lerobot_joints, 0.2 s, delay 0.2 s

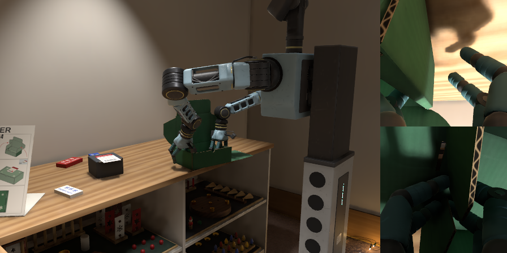R joints 69 30 -98 86 76 -65 -34, 469 -90 776, 0 12 -99, -4 99 12, 0, tips 18 1 127, 19 15 130, -19 7 127, -19 -10 127. L joints 86 38 -121 101 44 -45 -13, 530 138 803, 48 -11 -87, 22 98 0, 102, tips 18 27 131, 19 -91 115, -19 -38 132, -19 14 131. Torso joints 708. Base. Camera -526 1220 1230, 66 -73 -18, -74 -67 0
{"right_j1.pos": 68.9, "right_j2.pos": 30.2, "right_j3.pos": -97.7, "right_j4.pos": 86.3, "right_j5.pos": 75.6, "right_j6.pos": -65.2, "right_j7.pos": -33.5, "right_grip.pos": 0, "right_thumb_x.pos": 17.9, "right_thumb_y.pos": 0.9, "right_thumb_z.pos": 126.6, "right_index_x.pos": 18.6, "right_index_y.pos": 14.9, "right_index_z.pos": 129.9, "right_middle_x.pos": -18.6, "right_middle_y.pos": 6.9, "right_middle_z.pos": 126.7, "right_ring_x.pos": -18.6, "right_ring_y.pos": -10.1, "right_ring_z.pos": 126.8, "left_j1.pos": 85.7, "left_j2.pos": 37.9, "left_j3.pos": -121.2, "left_j4.pos": 101.0, "left_j5.pos": 44.3, "left_j6.pos": -45.0, "left_j7.pos": -13.3, "left_grip.pos": 91, "left_thumb_x.pos": 18.4, "left_thumb_y.pos": 26.6, "left_thumb_z.pos": 131.2, "left_index_x.pos": 18.6, "left_index_y.pos": -91.2, "left_index_z.pos": 115.3, "left_middle_x.pos": -18.6, "left_middle_y.pos": -38.0, "left_middle_z.pos": 131.5, "left_ring_x.pos": -18.6, "left_ring_y.pos": 13.9, "left_ring_z.pos": 131.2, "t1.pos": 707.9, "forward.pos": 0.0, "left.pos": 0.0, "turn_left.pos": 0.0}

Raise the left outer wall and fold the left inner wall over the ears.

{"right_j1.pos": 68.6, "right_j2.pos": 30.1, "right_j3.pos": -97.9, "right_j4.pos": 85.9, "right_j5.pos": 75.7, "right_j6.pos": -65.1, "right_j7.pos": -33.9, "right_grip.pos": 0, "right_thumb_x.pos": 18.3, "right_thumb_y.pos": 7.1, "right_thumb_z.pos": 123.3, "right_index_x.pos": 18.6, "right_index_y.pos": 4.4, "right_index_z.pos": 126.3, "right_middle_x.pos": -18.6, "right_middle_y.pos": -1.2, "right_middle_z.pos": 123.0, "right_ring_x.pos": -18.6, "right_ring_y.pos": -3.3, "right_ring_z.pos": 124.2, "left_j1.pos": 86.0, "left_j2.pos": 37.3, "left_j3.pos": -121.4, "left_j4.pos": 99.9, "left_j5.pos": 47.1, "left_j6.pos": -44.8, "left_j7.pos": -15.1, "left_grip.pos": 91, "left_thumb_x.pos": 18.4, "left_thumb_y.pos": 26.7, "left_thumb_z.pos": 131.2, "left_index_x.pos": 18.6, "left_index_y.pos": -91.9, "left_index_z.pos": 115.4, "left_middle_x.pos": -18.6, "left_middle_y.pos": -29.5, "left_middle_z.pos": 131.1, "left_ring_x.pos": -18.6, "left_ring_y.pos": 13.4, "left_ring_z.pos": 131.2, "t1.pos": 707.5, "forward.pos": 0.0, "left.pos": -0.1, "turn_left.pos": 0.0}
